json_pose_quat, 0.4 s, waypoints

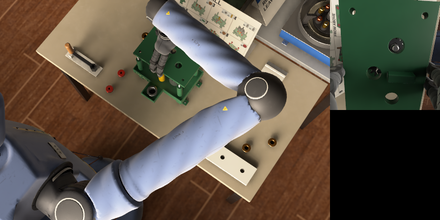R 684 -78 1019, 0 0 -100, -100 0 0, 145, tips 0 -85 178, 15 83 179, -15 83 179. Base. Camera 196 -504 2509, 19 20 -96, 59 -81 -5
{"arm": {"position": [0.684, -0.078, 1.019], "rotation": [0.002, 0.707, -0.708, 0.001], "gripper": 0.145, "thumb": [0.000, -0.085, 0.178], "index": [0.015, 0.083, 0.179], "middle": [-0.015, 0.083, 0.179]}, "base": [0.000, 0.000, 0.000]}

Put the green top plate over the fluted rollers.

{"arm": {"position": [0.679, -0.067, 1.007], "rotation": [0.001, 0.708, -0.706, -0.001], "gripper": 0.131, "thumb": [0.000, -0.059, 0.183], "index": [0.015, 0.063, 0.183], "middle": [-0.015, 0.061, 0.182]}, "base": [0.000, 0.001, 0.000]}
